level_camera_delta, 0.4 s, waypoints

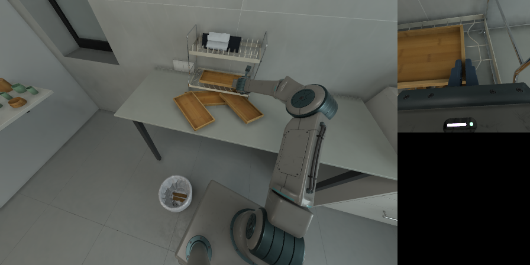R 279 540 773, 21 55 80, 96 2 -27, 6. Base. Head 29 55. Camera 1414, 0 82 58, 100 0 0

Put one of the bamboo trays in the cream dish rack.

R501510501501500501494 E499500
